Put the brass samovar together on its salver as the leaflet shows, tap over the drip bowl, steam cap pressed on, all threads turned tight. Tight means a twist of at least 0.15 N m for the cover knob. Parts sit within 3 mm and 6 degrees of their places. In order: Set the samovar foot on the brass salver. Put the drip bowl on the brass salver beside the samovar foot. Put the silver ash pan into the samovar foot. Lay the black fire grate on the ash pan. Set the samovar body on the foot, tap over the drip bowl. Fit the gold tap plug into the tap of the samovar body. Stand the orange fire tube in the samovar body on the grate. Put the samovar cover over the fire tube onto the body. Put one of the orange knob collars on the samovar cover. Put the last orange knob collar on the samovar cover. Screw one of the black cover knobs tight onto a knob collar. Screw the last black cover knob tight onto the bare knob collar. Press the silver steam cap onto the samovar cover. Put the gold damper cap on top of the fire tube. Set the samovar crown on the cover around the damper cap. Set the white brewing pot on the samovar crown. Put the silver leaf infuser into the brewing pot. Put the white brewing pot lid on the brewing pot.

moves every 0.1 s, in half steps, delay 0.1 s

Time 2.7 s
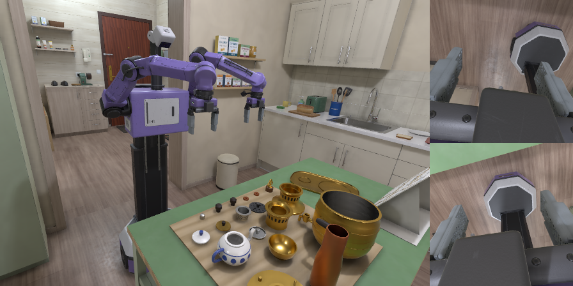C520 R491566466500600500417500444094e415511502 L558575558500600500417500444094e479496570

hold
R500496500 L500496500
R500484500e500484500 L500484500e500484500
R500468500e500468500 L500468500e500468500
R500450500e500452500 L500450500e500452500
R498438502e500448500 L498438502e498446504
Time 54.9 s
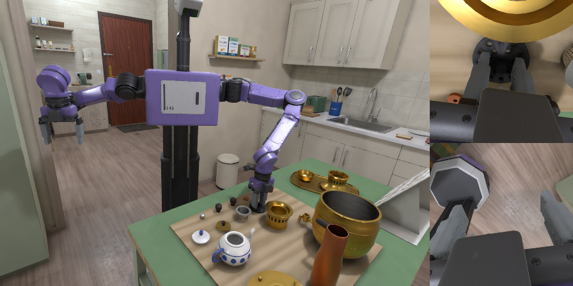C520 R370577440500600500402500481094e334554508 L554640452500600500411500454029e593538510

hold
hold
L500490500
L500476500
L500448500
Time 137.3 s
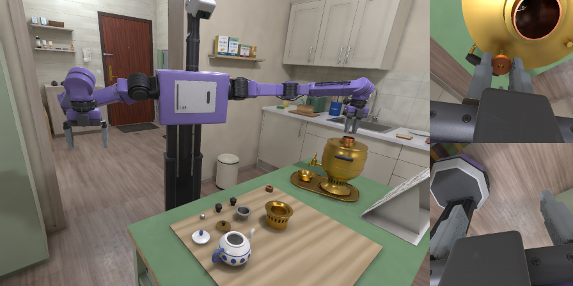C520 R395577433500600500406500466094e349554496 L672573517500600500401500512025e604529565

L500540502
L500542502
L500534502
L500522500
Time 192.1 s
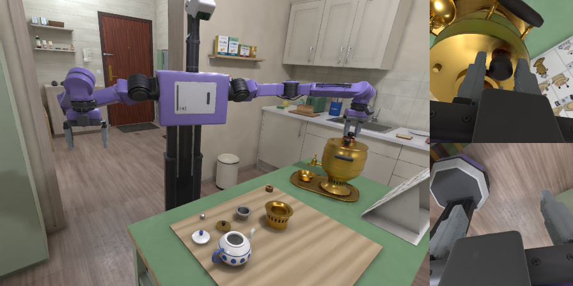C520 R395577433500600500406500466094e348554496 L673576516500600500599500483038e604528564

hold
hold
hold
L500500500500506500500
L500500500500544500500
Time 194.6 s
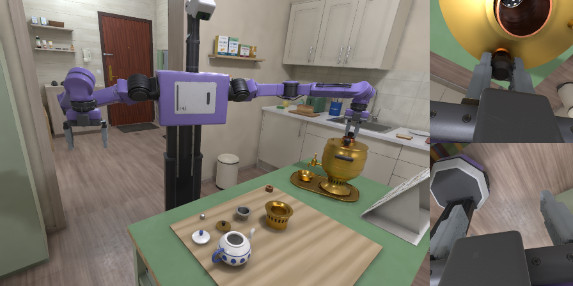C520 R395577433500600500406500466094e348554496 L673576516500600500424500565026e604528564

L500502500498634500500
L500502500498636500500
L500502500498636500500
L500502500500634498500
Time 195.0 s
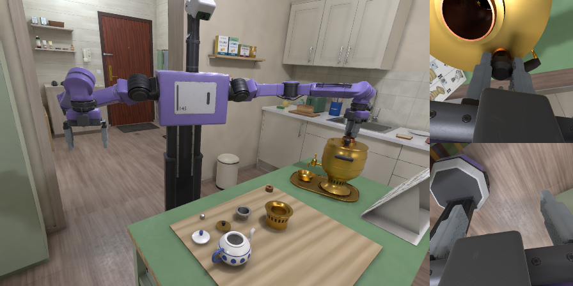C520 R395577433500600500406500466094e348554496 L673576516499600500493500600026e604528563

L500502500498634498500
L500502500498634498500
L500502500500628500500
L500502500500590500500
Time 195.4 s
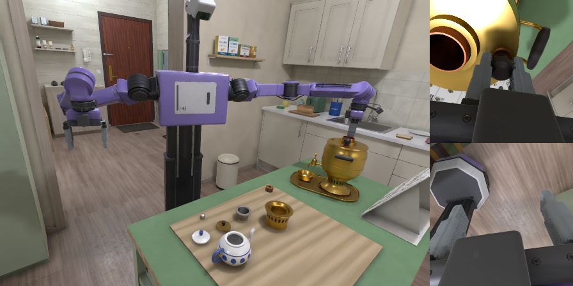C520 R395577433500600500406500466094e348554496 L673576516500600500566500575026e604528564

L500502500500548500500
hold
hold
hold
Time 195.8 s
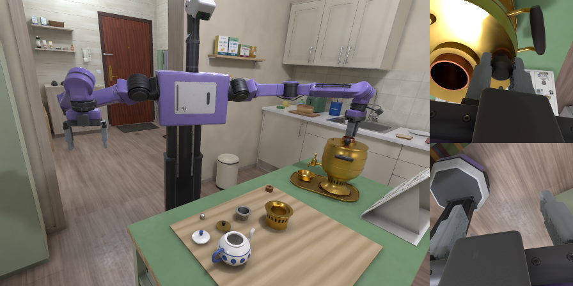C520 R395577433500600500406500466094e348554496 L673576516500600500586500551026e604528564

L500502500500498500512
hold
L500500500
hold
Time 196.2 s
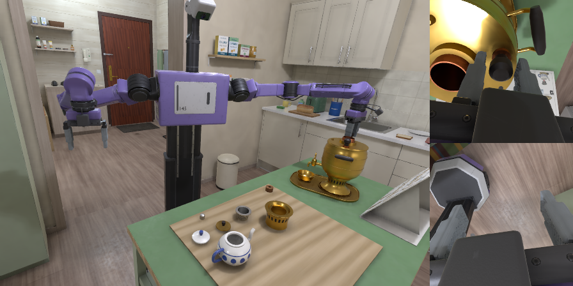C520 R395577433500600500406500466094e348554496 L673577516500600500586500552038e604529564

L500498500500492500500
L500498500500456500500
L500500500500414500500
L500500500500382500500
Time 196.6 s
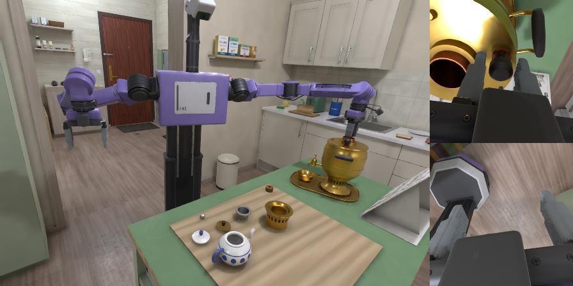C520 R395577433500600500406500466094e348554496 L673577516500600500573500569038e604528564

L500500500500368500500
L500500502500366500500
L500500500500366500500
L500500500500366500500
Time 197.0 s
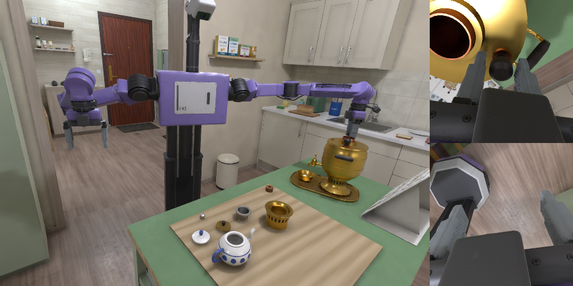C520 R395577433500600500406500466094e348554496 L673577516500600500503500600038e604528564

L500500500500366502500
L500500502500366500500
L498500502500366500500
L498500500500366500500
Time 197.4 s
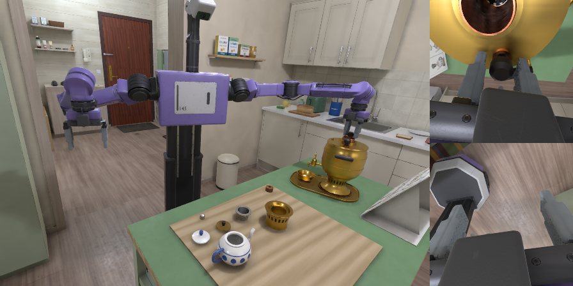C520 R395577433500600500406500466094e348554496 L673577516500600500431500572038e604528564

L498500500500366500500
L500498500500366500500
L500500500500366500500
L500500500498366502500
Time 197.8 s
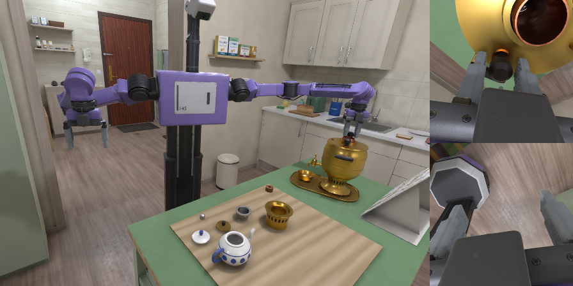C520 R395577433500600500406500466094e348554496 L673577516500600500400500501038e604528564

L498500500498366502500
L498498500500364502500
L498500500500366500500
L500498500500366500500
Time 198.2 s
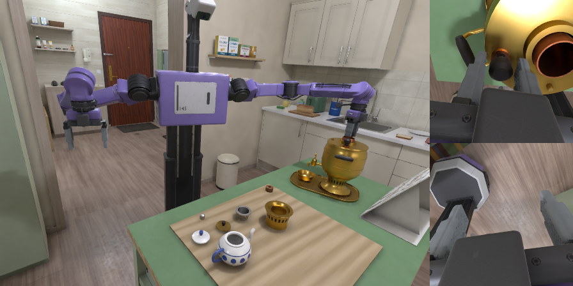C520 R395577433500600500406500466094e348554496 L673577516500600500429500429038e604528564

L500500500500366500500
L500500500500366502500
L500500498500366502500
L500500498500366500500
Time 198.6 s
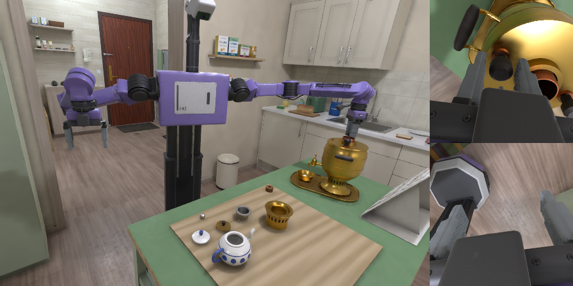C520 R395577433500600500406500466094e348554496 L673577516500600500501500400038e604527564

L500500500500366500500
L500500500500366500500
L500500502500366500500
L500498500500366500500
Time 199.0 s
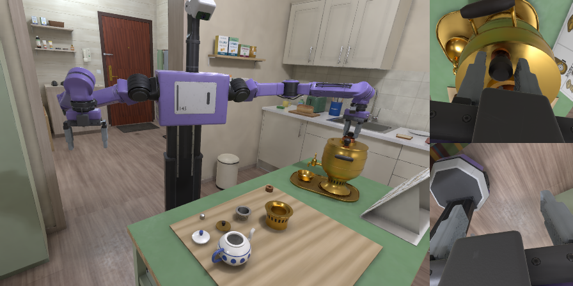C520 R395577433500600500406500466094e348554496 L673577516500600500572500431038e604527564

L500500500500372500500
L500500500500410500500
L500500500500452500500
hold
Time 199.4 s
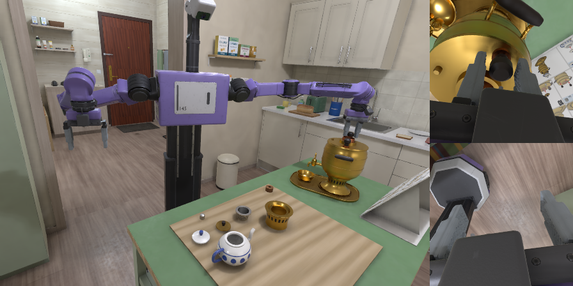C520 R395577433500600500406500466094e348554496 L673577516500600500598500482038e604527564

L500500500500498500462
hold
L500500500
hold
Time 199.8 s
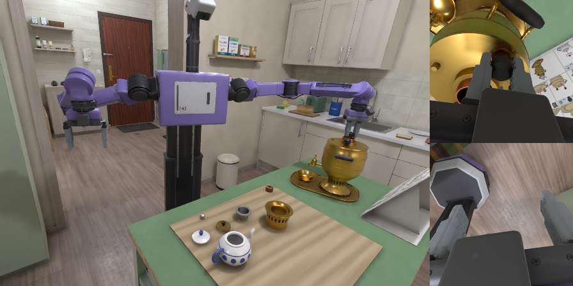C520 R395577433500600500406500466094e348554496 L673577516500600500599500483026e604527564

L500500500500508500500
L500500500500544500500
L500500500500586500500
L500500500500618500500
L500500500500630500500
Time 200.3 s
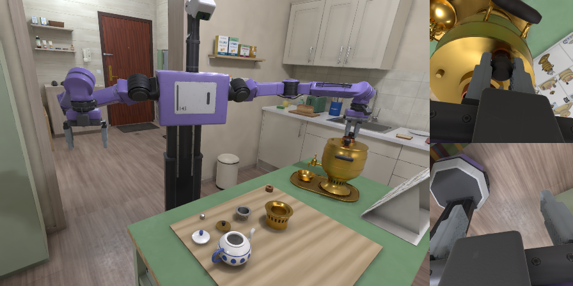C520 R395577433500600500406500466094e348554496 L673577516500600500589500455026e604527564

L500500500500634500500
L500500500500634500500
L500500500500634500500
L500500500500634500500
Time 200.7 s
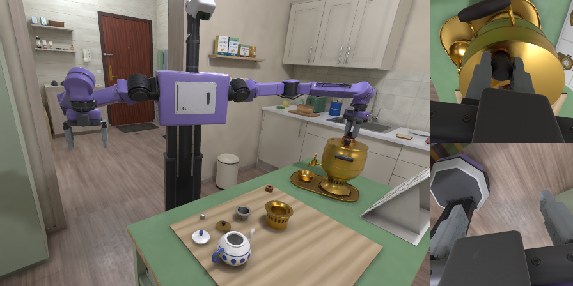C520 R395577433500600500406500466094e348554496 L673577516500600500531500405026e604527564

L500500500500636500500
L500500500498636500500
L500500500498634500500
L500500500498634500500
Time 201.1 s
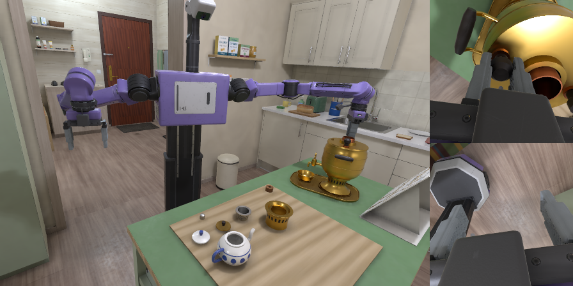C520 R395577433500600500406500466094e348554496 L673577516500600500453500412026e604527564

L500500500498634500500
L500500500498634500500
L500500500500634500500
L500500500500634500500
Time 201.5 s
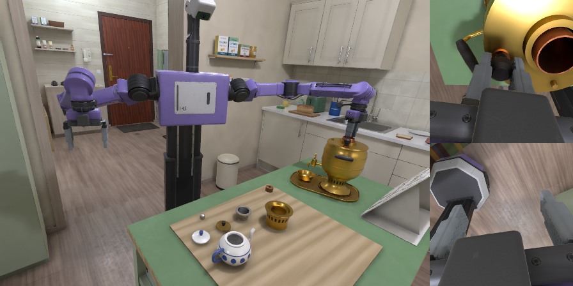C520 R395577433500600500406500466094e348554496 L673577516500600500404500471026e604527564

L500500500500634500500
L500500500500634500500
L500500500500634498500
L500500500500634498500
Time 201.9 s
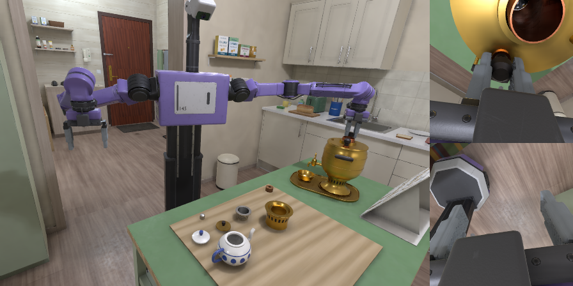C520 R395577433500600500406500466094e348554496 L673577516500600500412500548026e604527564

L500500500498636500500
L500500500498636500500
L500500500498634500500
L500500498498634500500
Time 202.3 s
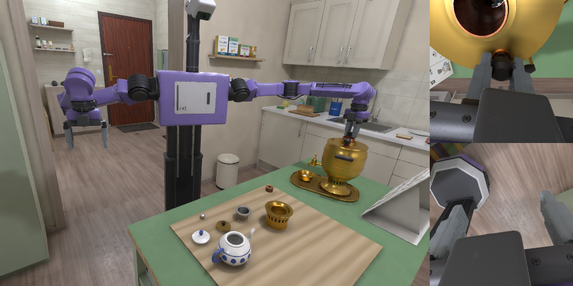C520 R395577433500600500406500466094e348554496 L673577516500600500474500596026e604527564

L500500498498634500500
L500500498498634500500
L500500500498634500500
L500500500498628500500
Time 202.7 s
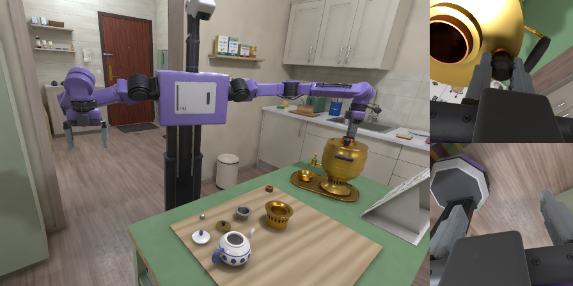C520 R395577433500600500406500466094e348554496 L673577516500600500550500586026e604527564

L500500500498590500500
L500500500498548500500
hold
hold
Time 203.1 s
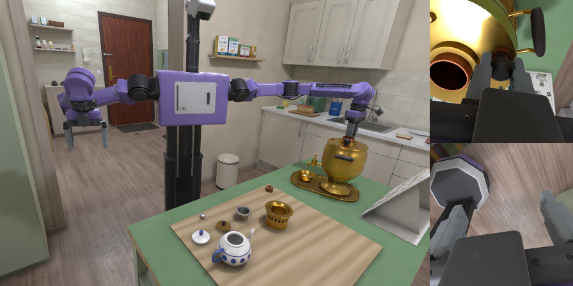C520 R395577433500600500406500466094e348554496 L673577516500600500585500552026e604528564

hold
L500500500500500500512
hold
hold
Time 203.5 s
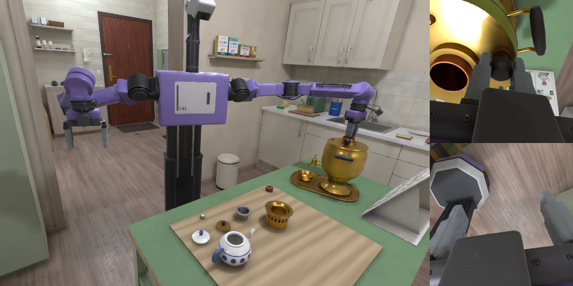C520 R395577433500600500406500466094e348554496 L673577516500600500586500552038e604528564

hold
L500500500500492500500
L500500500500456500500
L500500500500412500500
L500500500500380500500
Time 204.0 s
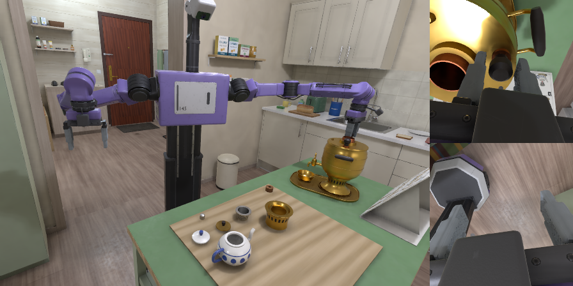C520 R395577433500600500406500466094e348554496 L673577516500600500578500562038e604528564

L500500500500368500500
L500500500500366500500
L500500500500366500500
L498500502500366500500
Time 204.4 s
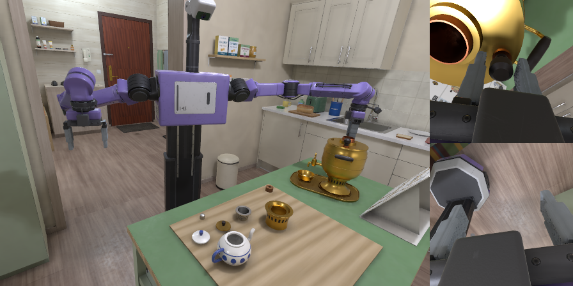C520 R395577433500600500406500466094e348554496 L673577516500600500513500599038e604527564

L498500502500366500500
L498500502500366500500
L500500502500366502500
L500498500500366500500
